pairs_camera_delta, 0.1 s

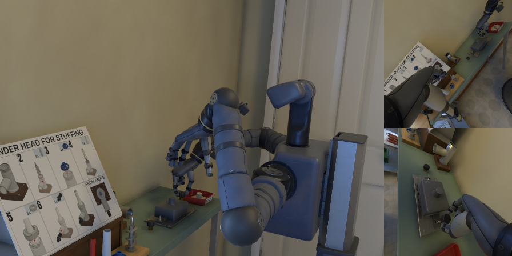R -39 251 1882, -7 98 19, -92 1 -40, 11, tips 15 29 124, 16 65 125, 7 45 63, -10 42 56, -22 42 51. L 4 106 1321, -7 98 19, 71 18 -68, 96, tips 15 12 123, 21 -106 124, 4 -106 125, -13 -107 122, -28 -104 102. Base. Camera 669, 7 -98 -19

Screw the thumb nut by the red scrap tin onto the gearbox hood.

R: position x=+0 y=+3 z=+1 grip=-11 thumb thumb_x=+2 thumb_y=+18 thumb_z=-6 index index_x=+3 index_y=-19 index_z=-7 middle middle_x=+0 middle_y=+0 middle_z=+0 ring ring_x=+0 ring_y=-1 ring_z=+0 little little_x=+0 little_y=+0 little_z=+0 | L: position x=+0 y=+0 z=+0 | base forward=+0 left=+0 turn_left=+0.0
